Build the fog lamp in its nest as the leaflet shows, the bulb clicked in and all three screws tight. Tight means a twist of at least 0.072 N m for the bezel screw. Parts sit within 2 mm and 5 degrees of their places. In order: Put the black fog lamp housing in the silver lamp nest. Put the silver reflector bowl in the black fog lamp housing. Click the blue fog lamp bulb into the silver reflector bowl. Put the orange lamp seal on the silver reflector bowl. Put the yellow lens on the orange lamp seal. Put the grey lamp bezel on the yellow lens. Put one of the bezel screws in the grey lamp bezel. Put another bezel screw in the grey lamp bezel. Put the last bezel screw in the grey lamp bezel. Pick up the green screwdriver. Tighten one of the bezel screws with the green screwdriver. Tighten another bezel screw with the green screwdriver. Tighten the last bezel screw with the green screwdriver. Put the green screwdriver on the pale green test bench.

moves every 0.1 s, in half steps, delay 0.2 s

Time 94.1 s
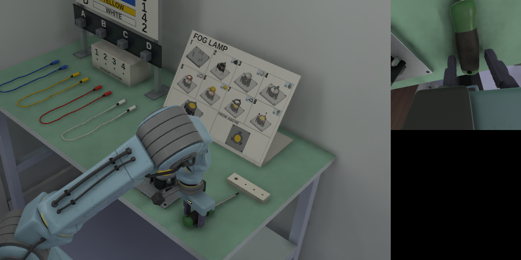C538 R506755485500600500565500424046e494646428

hold
hold
hold
R500500500500500500474
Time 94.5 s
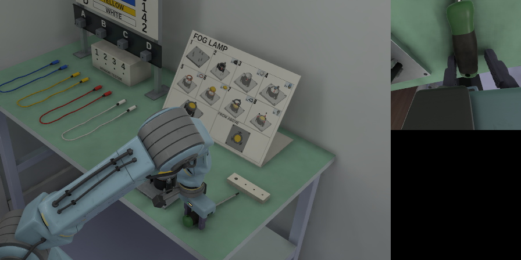C538 R506756484500600500565500424046e494647428

hold
hold
hold
hold
hold
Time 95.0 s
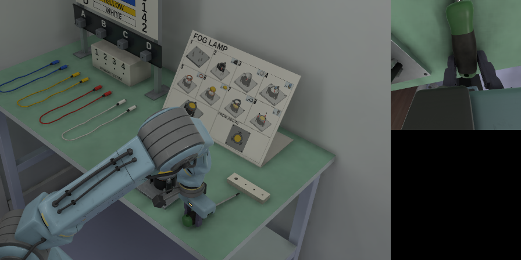C538 R506756484500600500565500424033e494647428

R500496500
R497486501499498502500e498498490
R498464499495496506500e494494486
R495440496487494514500e487486489
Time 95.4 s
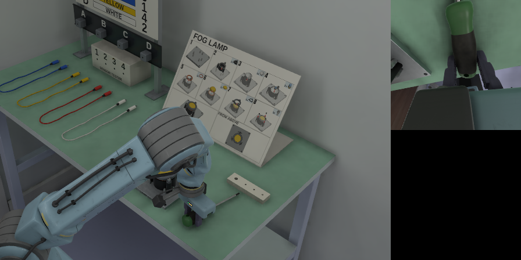C538 R506756484500600500565500424032e494647428

R495424491476488522500e480480508
R499422488468480529500e475478537
R503422490463474531500e471480564
R510426494458466531500e469488585
